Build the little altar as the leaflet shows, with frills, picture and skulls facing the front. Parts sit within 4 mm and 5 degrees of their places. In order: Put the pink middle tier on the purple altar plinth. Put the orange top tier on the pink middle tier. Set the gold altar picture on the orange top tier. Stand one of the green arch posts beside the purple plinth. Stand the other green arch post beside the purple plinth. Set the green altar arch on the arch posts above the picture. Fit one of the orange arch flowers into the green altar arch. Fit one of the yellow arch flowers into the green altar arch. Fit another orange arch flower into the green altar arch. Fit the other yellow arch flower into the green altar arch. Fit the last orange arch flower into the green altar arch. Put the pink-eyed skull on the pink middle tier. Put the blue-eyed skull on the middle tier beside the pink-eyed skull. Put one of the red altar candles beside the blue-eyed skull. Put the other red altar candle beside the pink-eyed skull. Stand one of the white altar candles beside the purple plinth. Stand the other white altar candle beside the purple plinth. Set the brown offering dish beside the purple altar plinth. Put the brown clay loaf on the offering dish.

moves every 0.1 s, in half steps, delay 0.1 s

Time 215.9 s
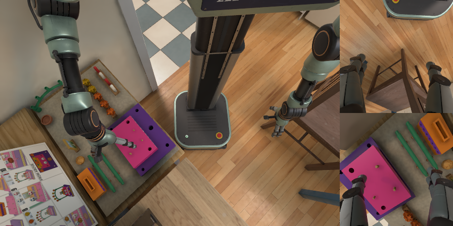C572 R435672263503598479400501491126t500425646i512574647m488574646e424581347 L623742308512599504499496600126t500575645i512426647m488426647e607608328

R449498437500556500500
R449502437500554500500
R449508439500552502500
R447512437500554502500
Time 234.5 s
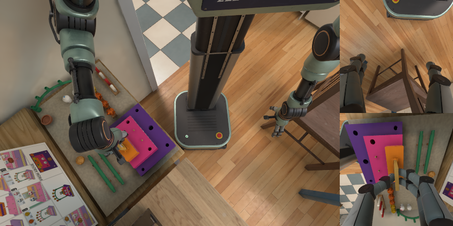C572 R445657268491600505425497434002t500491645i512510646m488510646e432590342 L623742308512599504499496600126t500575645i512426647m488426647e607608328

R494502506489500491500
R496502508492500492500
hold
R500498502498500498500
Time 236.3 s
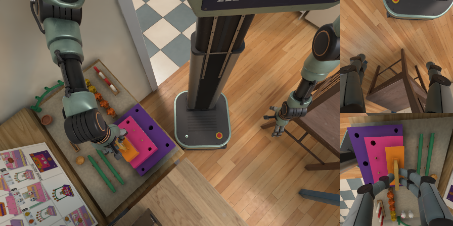C572 R444659269497600498425497434008t500488645i512513646m488513647e425583345 L623742308512599504499496600126t500575645i512426647m488426647e607608328

hold
Rm500504500
hold
R502492500
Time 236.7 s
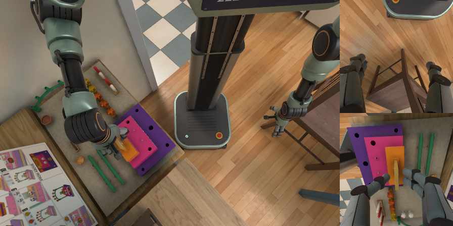C572 R444659269497600498425497434027t500477645i512521646m488522647e425583345 L623742308512599504499496600126t500575645i512426647m488426647e607608328

R502476500
R496462494
R485454483502500498500
R468464462504500496500
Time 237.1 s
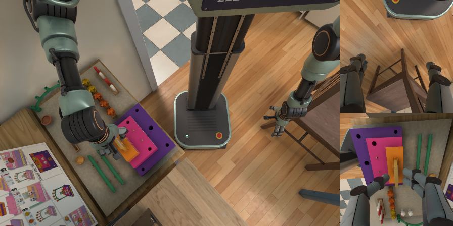C572 R444655269497600498425497434028t500477645i512522646m488522647e422580344 L623742308512599504499496600126t500575645i512426647m488426647e607608328

R448484435504500496500
R436514419504500496500
R438542419504498494500
R446566433504498496500
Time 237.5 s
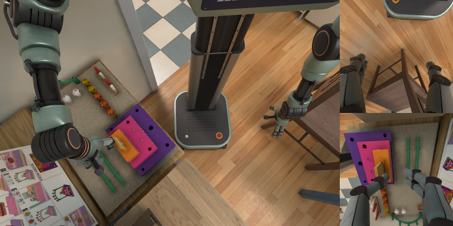C572 R434652257500600501425500434028t500477645i512522646m488522647e419579333 L623742308512599504499496600126t500575645i512426647m488426647e607608328

R455582444502500498500
R461594452502500498500
R464592456502498498500
R470588462
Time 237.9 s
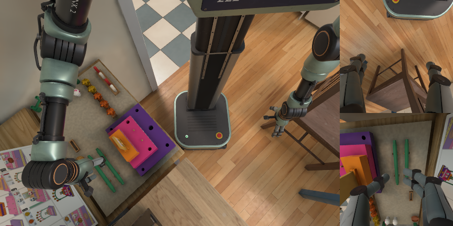C572 R424667244504600504425505434028t500477645i512522646m488522647e431591319 L623742308512599504499496600126t500575645i512426647m488426647e607608328

R479578473500500500500
R489558487
R496526496
hold
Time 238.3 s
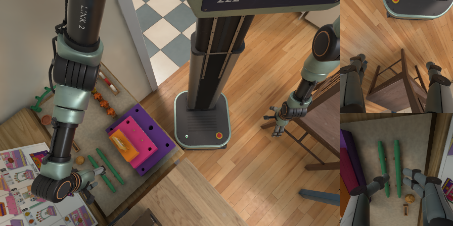C572 R419683238506600505426508434028t500477645i512522646m488522647e439594305 L623742308512599504499496600126t500575645i512426647m488426647e607608328

hold
hold
hold
R502518502500498500500
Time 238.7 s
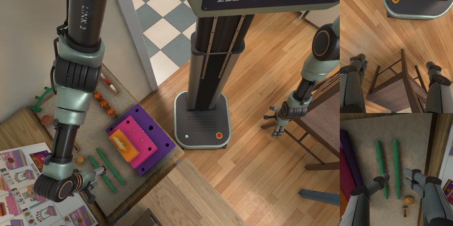C572 R418684238505600505426507433028t500477645i512522646m488522647e439595305 L623742308512599504499496600126t500575645i512426647m488426647e607608328

R504534502
R504544502
R500540502
R500532502
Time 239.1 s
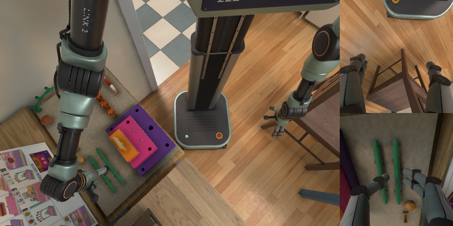C572 R419690238505600505426507433028t500477645i512522646m488522647e442595301 L623742308512599504499496600126t500575645i512426647m488426647e607608328

R500522502
R500510502
hold
hold
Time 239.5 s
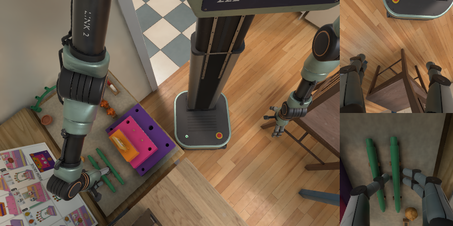C572 R419695238505600505426507433028t500477645i512522646m488521646e444594296 L623742308512599504499496600126t500575645i512426647m488426647e607608328

Rt500504500i500497500m500497500
Ri500496500m500496500
Rt500504500
Rt500504500i500496500m500495500
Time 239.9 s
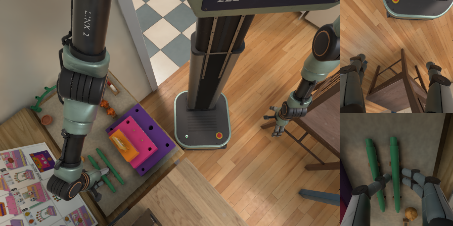C572 R419695238505600505426507433022t500480645i512519646m488520646e444594296 L623742308512599504499496600126t500575645i512426647m488426647e607608328

R502500504t500504500i500496500m500495500
Rt500504500i500496500m500495500
Rt500504500i500496500m500495500
Rt500499500i500496501m500494500
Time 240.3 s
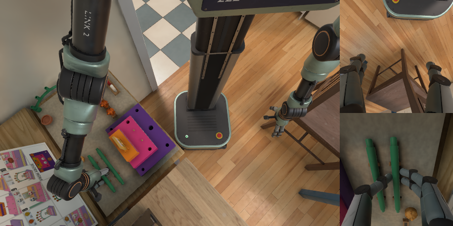C572 R419695238505600504426506433015t500484645i512515646m488517647e444594296 L623742308512599504499496600126t500575645i512426647m488426647e607608328

Ri500496501m500494500
Ri500501500m500494500
Rm500494499
Rt500501499i500498499m500498499
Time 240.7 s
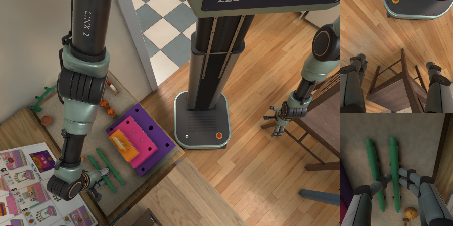C572 R419695238505600504426506433014t500482646i512513647m488513647e444594296 L623742308512599504499496600126t500575645i512426647m488426647e607608328

Rt500505499i500494499m500496498
Rt500506498i500493498m500495498
R502498504
R502488502
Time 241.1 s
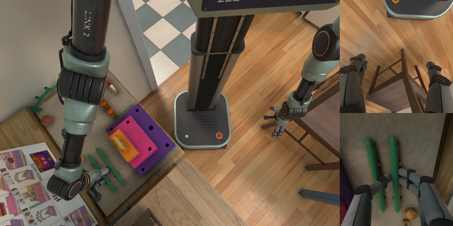C572 R419696238505600505426507433011t500483645i512512646m488512647e444594296 L623742308512599504499496600126t500575645i512426647m488426647e607608328

R500476502500498500500
R500460504504492504500
R498448506508482508500
R498448508517468513500
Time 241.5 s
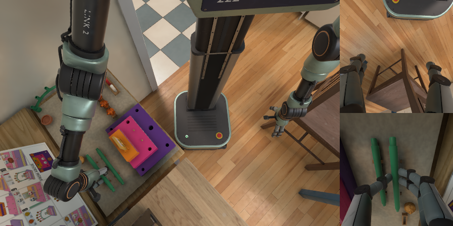C572 R419690239503600507429507430011t500483645i512512646m488512647e443595300 L623742308512599504499496600126t500575645i512426647m488426647e607608328

R497452510523458519500
R498454508525452523500
R497454510525452523500
R499454514527452523500
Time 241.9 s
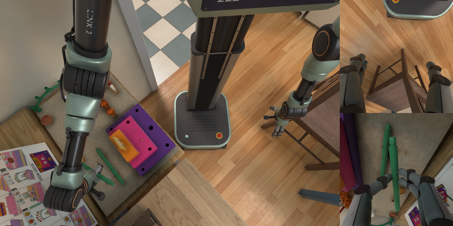C572 R418681240486597520451511413011t500483645i512512646m488512647e444596301 L623742308512599504499496600126t500575645i512426647m488426647e607608328

R497454514527452523500
R497456514525452523500
R495456512525450523500
R495458514523450523500
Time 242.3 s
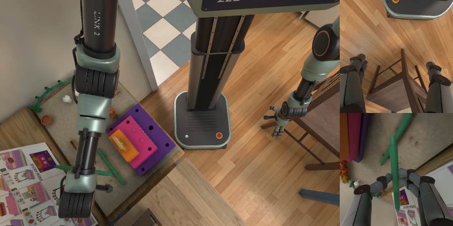C572 R416671243463588529481523405011t500483645i512512646m488512647e450599302 L623742308512599504499496600126t500575645i512426647m488426647e607608328

R497458512523452523500
R497456514525450523500
R497458512525450523500
R497460514525450525500
